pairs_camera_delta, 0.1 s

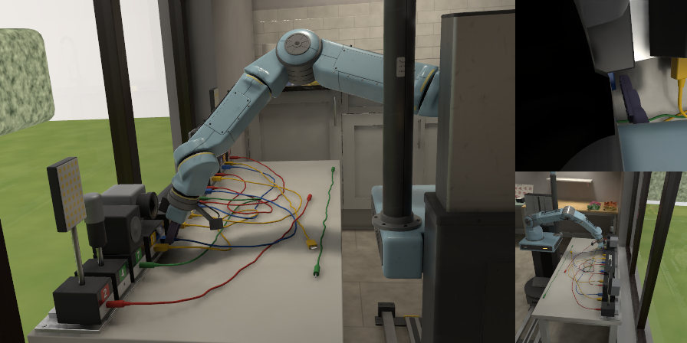R -197 149 1146, -34 89 31, 16 -27 95, 25. Base. Camera 469, -6 -96 -26

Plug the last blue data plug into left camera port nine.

position x=+0 y=-2 z=+0 rotation rx=+0.0 ry=+0.1 rz=+0.0 grip=+8 | base forward=+0 left=+0 turn_left=+0.0
